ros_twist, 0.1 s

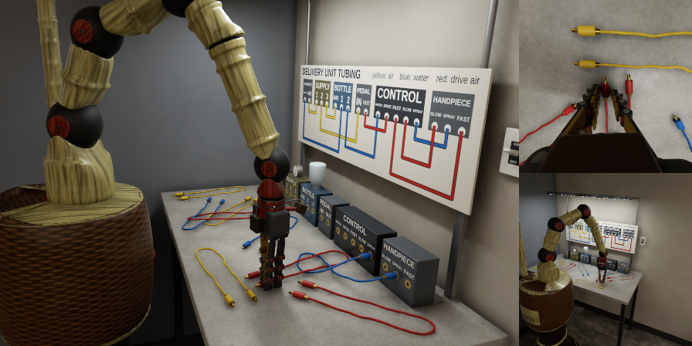R 449 -256 21, 0 0 -100, -18 98 0, 24. Base. Camera 128 -1084 516, 32 91 -26, 94 -33 2

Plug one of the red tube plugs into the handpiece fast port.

twist: {linear: {x: 0.000, y: 0.000, z: 0.000}, angular: {x: 0.00, y: 0.00, z: 0.00}}
gripper: {position: 0.024}
cmd_vel: {linear: {x: 0.000, y: 0.000}, angular: {z: 0.00}}
